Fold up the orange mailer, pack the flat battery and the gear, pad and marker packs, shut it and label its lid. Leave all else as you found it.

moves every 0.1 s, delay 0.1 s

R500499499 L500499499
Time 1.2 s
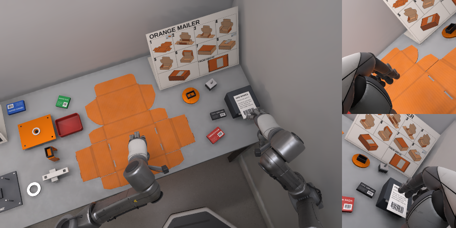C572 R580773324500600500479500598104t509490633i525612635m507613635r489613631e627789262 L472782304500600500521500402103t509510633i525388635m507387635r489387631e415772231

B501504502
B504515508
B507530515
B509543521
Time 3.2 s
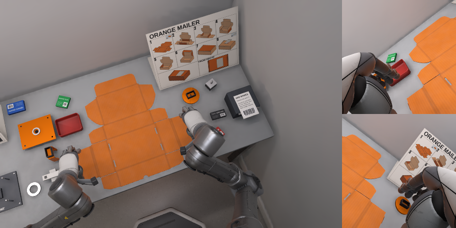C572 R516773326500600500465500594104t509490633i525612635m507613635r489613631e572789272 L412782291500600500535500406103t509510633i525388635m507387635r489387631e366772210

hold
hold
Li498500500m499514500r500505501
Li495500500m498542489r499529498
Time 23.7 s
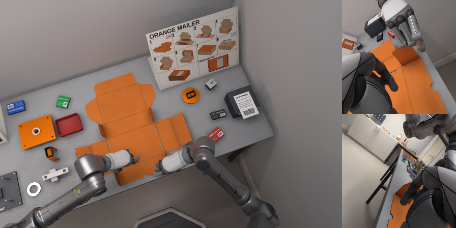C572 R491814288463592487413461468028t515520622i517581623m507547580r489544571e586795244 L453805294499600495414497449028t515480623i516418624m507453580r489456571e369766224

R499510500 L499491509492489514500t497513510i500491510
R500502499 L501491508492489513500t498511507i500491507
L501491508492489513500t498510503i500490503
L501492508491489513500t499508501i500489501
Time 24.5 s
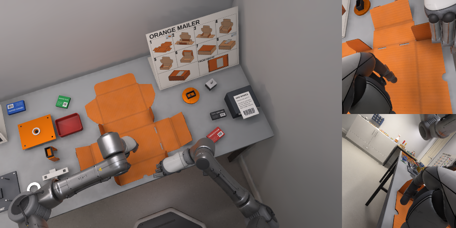C572 R491818288462591486414459469029t515520622i517582623m507547580r489544571e585796240 L452800301471588463446453430069t509507634i516390635m507453580r489456571e382757249

L504509506491486508500
L504511506493487507500
L503509504495490505500e514497510
L502505501497494503500e507494507
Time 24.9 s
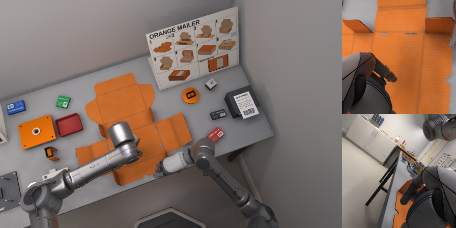C572 R491818288462591486414459469029t515520622i517582623m507547580r489544571e585796240 L454804304470578446467438429072t509510633i516390635m507453580r489456571e393755257

L500502500499497501500
L500500499
hold
hold
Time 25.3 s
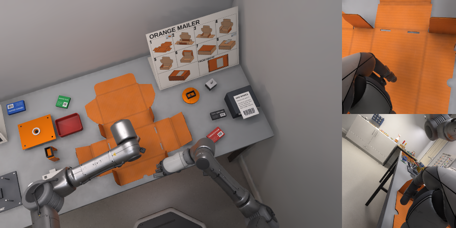C572 R491818288462591486414459469029t515520622i517582623m507547580r489544571e585796240 L454805304471577444469437429072t509510633i516390635m507453580r489456571e393754258

hold
hold
L499499498
hold
hold
L499499499
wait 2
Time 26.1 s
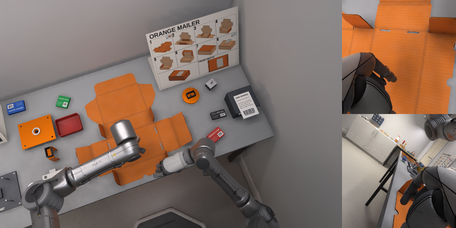C572 R491818288462591486414459469029t515520622i517582623m507547580r489544571e585796240 L454804304471578444469437429072t509510633i516390635m507453580r489456571e393754257

Li502498499m500500504
Li505498500m499495523
Li507498500m498471547
Li507497500m500444548
Lm501446529
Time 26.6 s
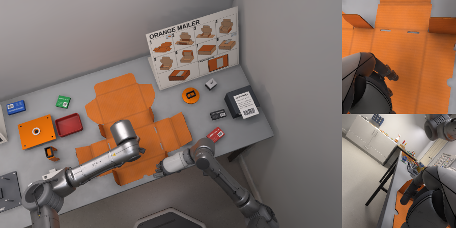C572 R491818288462591486414459469029t515520622i517582623m507547580r489544571e585796240 L454804304471578444469437429080t509510633i522388635m505439618r489456571e393754257

Lm502462508
Lm501483500
hold
L500501499
